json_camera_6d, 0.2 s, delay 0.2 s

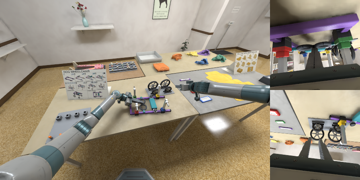R 393 -34 808, -10 -7 99, -99 9 -9, 30. L 63 119 853, 88 29 39, -10 -68 73, 0. Base. Head 0 43. Camera 711, 0 -73 -68
{"right": {"position": [0.393, -0.034, 0.808], "rotation": [0.078, 0.994, 0.082, -0.992, 0.086, -0.091], "gripper": 0.030}, "left": {"position": [0.063, 0.119, 0.853], "rotation": [-0.472, 0.675, 0.567, -0.097, -0.679, 0.727], "gripper": 0.000}, "base": [0.000, 0.000, 0.000], "head": [-0.002, 0.747]}

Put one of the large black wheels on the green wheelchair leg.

{"right": {"position": [0.393, -0.034, 0.809], "rotation": [0.078, 0.994, 0.080, -0.992, 0.085, -0.091], "gripper": 0.030}, "left": {"position": [0.104, 0.143, 0.833], "rotation": [-0.488, 0.656, 0.576, -0.042, -0.676, 0.735], "gripper": 0.005}, "base": [0.022, 0.004, 0.045], "head": [-0.001, 0.747]}
